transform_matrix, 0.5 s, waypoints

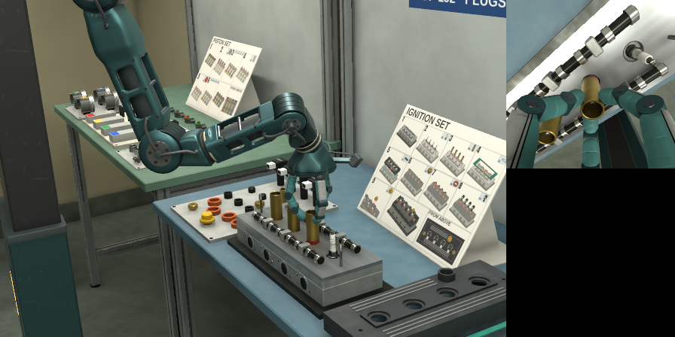R 433 -156 130, -3 -3 -100, -91 -42 4, 20, tips 0 -16 152, 17 10 152, -17 10 152. Base. Camera -204 -1389 715, 36 87 -33, 92 -40 -6
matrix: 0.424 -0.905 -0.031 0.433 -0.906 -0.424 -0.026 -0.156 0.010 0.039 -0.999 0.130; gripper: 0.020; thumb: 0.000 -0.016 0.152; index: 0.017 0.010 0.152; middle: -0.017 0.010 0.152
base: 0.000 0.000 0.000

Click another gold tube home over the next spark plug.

matrix: 0.424 -0.905 -0.027 0.433 -0.906 -0.423 -0.027 -0.156 0.013 0.036 -0.999 0.117; gripper: 0.005; thumb: 0.000 0.003 0.142; index: -0.009 -0.004 0.135; middle: 0.008 -0.005 0.135
